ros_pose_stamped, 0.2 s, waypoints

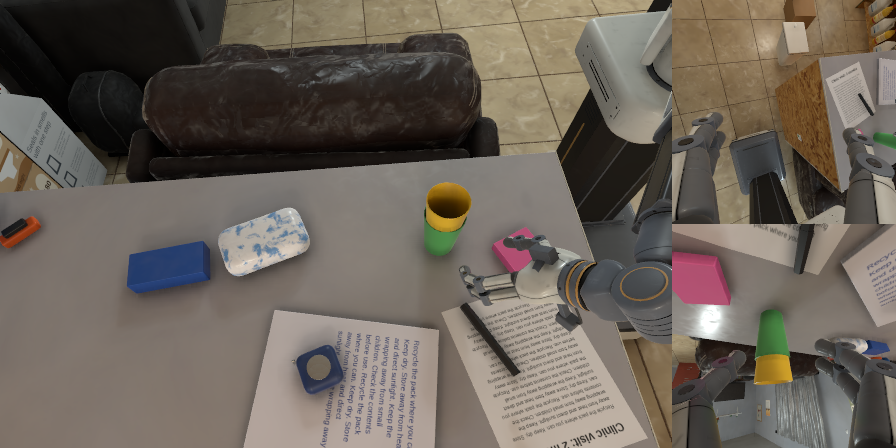R 391 -590 143, -55 -44 -71, 59 -81 4, 76, tips 0 -52 146, 12 40 143, -12 42 144. L 547 -53 318, 22 -34 -92, -25 -93 28, 126, tips 0 75 145, 12 -74 147, -12 -74 147. Camera 670 -778 777, -50 -7 -87, 2 100 -9
right_pose: {position: {x: 0.3912, y: -0.5897, z: 0.1428}, orientation: {x: 0.882, y: 0.279, z: -0.354, w: 0.137}}
right_gripper: {position: 0.0757}
right_thumb: {thumb_x: 0.0000, thumb_y: -0.0515, thumb_z: 0.1457}
right_index: {index_x: 0.0115, index_y: 0.0402, index_z: 0.1426}
right_middle: {middle_x: -0.0115, middle_y: 0.0423, middle_z: 0.1444}
left_pose: {position: {x: 0.5471, y: -0.0532, z: 0.3178}, orientation: {x: 0.973, y: -0.107, z: 0.129, w: 0.158}}
left_gripper: {position: 0.1261}
left_thumb: {thumb_x: 0.0000, thumb_y: 0.0752, thumb_z: 0.1454}
left_index: {index_x: 0.0115, index_y: -0.0741, index_z: 0.1465}
left_middle: {middle_x: -0.0115, middle_y: -0.0741, middle_z: 0.1465}

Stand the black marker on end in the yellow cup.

right_pose: {position: {x: 0.4200, y: -0.5826, z: 0.1276}, orientation: {x: 0.914, y: 0.275, z: -0.280, w: 0.108}}
right_gripper: {position: 0.0584}
right_thumb: {thumb_x: 0.0000, thumb_y: -0.0430, thumb_z: 0.1427}
right_index: {index_x: 0.0115, index_y: 0.0297, index_z: 0.1308}
right_middle: {middle_x: -0.0115, middle_y: 0.0303, middle_z: 0.1307}
left_pose: {position: {x: 0.5471, y: -0.0534, z: 0.3178}, orientation: {x: 0.973, y: -0.107, z: 0.130, w: 0.158}}
